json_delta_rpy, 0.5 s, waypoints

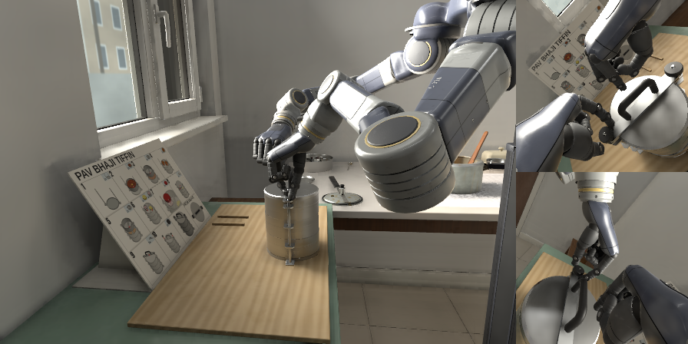R 472 -4 201, 9 32 -94, 24 91 33, 0, tips 21 44 81, 17 48 124, 6 43 74, -10 40 66, -22 39 60. L 433 79 190, 1 0 -100, -98 20 -1, 4, tips -2 -34 124, 32 -61 126, 7 -44 69, -10 -41 63, -21 -40 56. Base. Camera 354 830 429, 18 -95 -25, -98 -18 -5

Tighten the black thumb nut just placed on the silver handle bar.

{"right": {"position": {"x": -0.1, "y": -0.1, "z": 0.2}, "index": {"index_x": -0.3, "index_y": -0.1, "index_z": -0.2}, "middle": {"middle_x": -0.3, "middle_y": -0.1, "middle_z": -0.3}, "ring": {"ring_x": 0.0, "ring_y": 0.0, "ring_z": -0.1}, "little": {"little_x": 0.0, "little_y": -0.3, "little_z": -0.3}}, "left": {"position": {"x": -0.6, "y": 0.3, "z": 0.0}, "rotation": {"roll": 0.0, "pitch": 0.0, "yaw": -0.1}, "grip": 0.13, "thumb": {"thumb_x": 18.6, "thumb_y": 4.6, "thumb_z": -0.8}, "index": {"index_x": -16.7, "index_y": -3.6, "index_z": -1.0}, "middle": {"middle_x": 0.0, "middle_y": -0.1, "middle_z": -0.6}, "ring": {"ring_x": 0.0, "ring_y": 0.0, "ring_z": 0.2}, "little": {"little_x": 0.4, "little_y": 0.0, "little_z": -0.4}}, "base": {"forward": 0.1, "left": -0.1, "turn_left": 0.0}}
